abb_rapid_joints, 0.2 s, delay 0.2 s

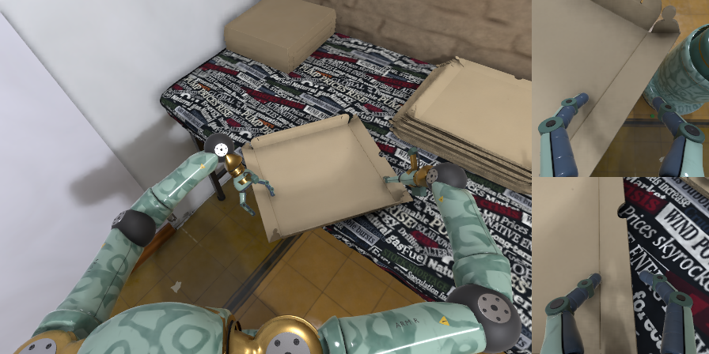R joints 110 90 -102 82 -69 49 -116, 461 -469 19, 61 18 -77, 19 -98 -8, 35, tips 0 -23 96, 0 23 97. L joints 85 -2 -61 64 -83 94 -165, 424 -135 20, -44 -46 -77, -68 73 -5, 58, tips 0 35 96, 0 -34 97. Torso joints 138. Camera 50 -182 656, 58 4 -82, -6 -99 -10
T_ROB_R: MoveAbsJ [110.2,89.8,-101.7,82.1,-68.8,48.8,-115.6], vmax, fine, tool0;
T_ROB_R: g_MoveTo 34.5;
T_ROB_R: Set_thumb [0.0,-22.9,96.4];
T_ROB_R: Set_index [0.0,22.6,97.0];
T_ROB_L: MoveAbsJ [84.7,-1.8,-61.3,63.7,-83.3,94.1,-165.5], vmax, fine, tool0;
T_ROB_L: g_MoveTo 58.3;
T_ROB_L: Set_thumb [0.0,35.1,96.4];
T_ROB_L: Set_index [0.0,-34.1,97.0];
Set_torso [138.3];

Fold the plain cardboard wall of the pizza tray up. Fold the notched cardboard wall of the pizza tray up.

T_ROB_R: MoveAbsJ [109.1,90.8,-101.9,86.6,-71.1,46.3,-113.9], vmax, fine, tool0;
T_ROB_R: g_MoveTo 34.7;
T_ROB_R: Set_thumb [0.0,-23.3,96.9];
T_ROB_R: Set_index [0.0,22.6,97.1];
T_ROB_L: MoveAbsJ [85.1,-5.0,-62.1,58.6,-84.0,92.9,-166.6], vmax, fine, tool0;
T_ROB_L: g_MoveTo 58.7;
T_ROB_L: Set_thumb [0.0,35.2,96.4];
T_ROB_L: Set_index [0.0,-35.1,96.3];
